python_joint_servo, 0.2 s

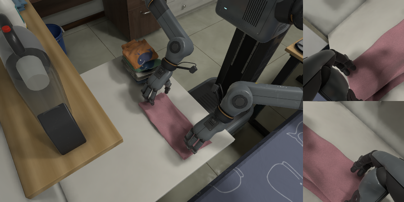R joints 75 44 -94 113 35 -70 100, 545 11 779, -1 1 -100, 100 4 -1, 69, tips 17 4 124, 27 88 125, 6 91 124, -16 90 121. L joints 22 73 -44 124 34 -59 61, 540 249 777, -1 0 -100, -100 3 1, 70, tips 17 -4 124, 28 -91 125, 6 -90 125, -16 -89 121. Torso joints 547. Base. Camera 879 423 1496, -34 -47 -82, -81 58 0
right.servo_j([1.316, 0.762, -1.636, 1.978, 0.615, -1.221, 1.744])
right.gripper.move(0.069)
right.move_thumb(0.017, 0.004, 0.124)
right.move_index(0.027, 0.088, 0.125)
right.move_middle(0.006, 0.091, 0.124)
right.move_ring(-0.016, 0.090, 0.121)
left.servo_j([0.382, 1.272, -0.763, 2.165, 0.588, -1.035, 1.061])
left.gripper.move(0.070)
left.move_thumb(0.017, -0.004, 0.124)
left.move_index(0.028, -0.091, 0.125)
left.move_middle(0.006, -0.090, 0.125)
left.move_ring(-0.016, -0.089, 0.121)
torso.move(0.547)
base.move(0.000, 0.000, 0.000)

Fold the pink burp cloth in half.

right.servo_j([1.321, 0.754, -1.631, 1.965, 0.639, -1.220, 1.730])
right.gripper.move(0.060)
right.move_thumb(0.017, 0.008, 0.124)
right.move_index(0.026, 0.083, 0.125)
right.move_middle(0.006, 0.086, 0.124)
right.move_ring(-0.016, 0.086, 0.121)
left.servo_j([0.392, 1.263, -0.765, 2.154, 0.601, -1.035, 1.054])
left.gripper.move(0.062)
left.move_thumb(0.016, -0.007, 0.124)
left.move_index(0.027, -0.086, 0.125)
left.move_middle(0.006, -0.085, 0.125)
left.move_ring(-0.016, -0.084, 0.121)
